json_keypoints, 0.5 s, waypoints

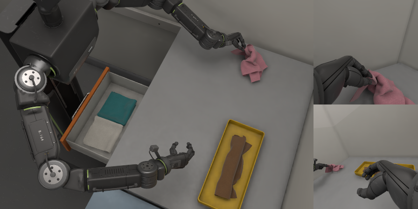R 589 -117 1020, -19 83 -53, 97 23 0, 30, tips 13 18 105, 20 60 105, 6 61 105, -8 34 56, -18 33 50. L 657 468 946, 72 3 -69, -11 -98 -16, 0, tips 12 -32 106, 20 -41 105, 5 -41 107, -8 -36 47, -18 -35 43. Base. Camera 693 -554 2172, -20 42 -88, 91 41 -1
{"right": {"points": [612.7, -216.3, 1083.9, 565.0, -122.9, 1020.3, 613.9, -111.5, 1020.3], "thumb": [12.8, 17.9, 104.6], "index": [20.2, 60.3, 105.4], "middle": [5.5, 61.0, 105.4], "ring": [-8.2, 33.8, 55.7], "little": [-18.1, 32.8, 49.9]}, "left": {"points": [570.3, 464.0, 1029.4, 655.8, 458.1, 944.9, 657.9, 477.8, 948.0], "thumb": [11.9, -31.5, 105.7], "index": [20.3, -40.9, 105.2], "middle": [5.4, -41.4, 106.6], "ring": [-8.3, -35.7, 47.1], "little": [-18.2, -35.0, 42.6]}, "base": [0.0, 0.0, 0.000]}

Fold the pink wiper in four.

{"right": {"points": [612.8, -215.4, 1083.1, 565.0, -122.1, 1019.4, 614.1, -110.6, 1019.4], "thumb": [12.9, 18.0, 104.6], "ring": [-8.3, 33.8, 55.8], "little": [-17.6, 32.9, 49.4]}, "left": {"points": [562.6, 447.6, 1109.3, 634.7, 427.9, 1015.0, 641.0, 446.8, 1018.0], "thumb": [13.3, -46.5, 100.9], "index": [18.5, -35.9, 103.2], "middle": [4.8, -34.8, 103.0], "ring": [-8.8, -35.2, 46.8], "little": [-17.9, -35.0, 42.5]}, "base": [0.5, 0.1, 0.000]}
